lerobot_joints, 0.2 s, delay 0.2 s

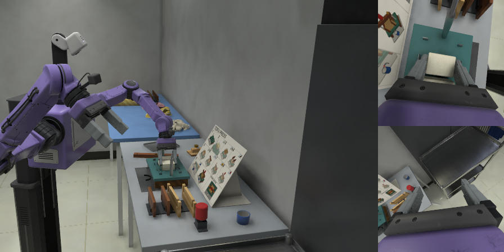R joints 144 90 84 92 52 109 -27, 471 -559 1246, 74 -5 -67, -10 -99 -4, 94. L joints 122 61 42 115 108 41 -49, 494 178 874, 21 -54 -82, -93 -36 0, 63. Torso joints 697. Base. Camera 759 -1408 1526, -10 96 -27, 99 11 3
{"right_j1.pos": 144.2, "right_j2.pos": 89.6, "right_j3.pos": 83.8, "right_j4.pos": 92.4, "right_j5.pos": 52.0, "right_j6.pos": 109.5, "right_j7.pos": -26.8, "right_grip.pos": 100, "left_j1.pos": 121.6, "left_j2.pos": 61.2, "left_j3.pos": 41.9, "left_j4.pos": 114.6, "left_j5.pos": 108.4, "left_j6.pos": 41.1, "left_j7.pos": -48.8, "left_grip.pos": 67, "t1.pos": 696.7, "forward.pos": 0.0, "left.pos": 0.0, "turn_left.pos": 0.0}

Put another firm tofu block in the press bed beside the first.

{"right_j1.pos": 144.2, "right_j2.pos": 89.5, "right_j3.pos": 83.8, "right_j4.pos": 92.4, "right_j5.pos": 52.0, "right_j6.pos": 109.5, "right_j7.pos": -26.8, "right_grip.pos": 100, "left_j1.pos": 121.6, "left_j2.pos": 61.3, "left_j3.pos": 41.8, "left_j4.pos": 114.7, "left_j5.pos": 108.3, "left_j6.pos": 40.9, "left_j7.pos": -48.8, "left_grip.pos": 79, "t1.pos": 696.6, "forward.pos": -0.2, "left.pos": 0.0, "turn_left.pos": 0.0}
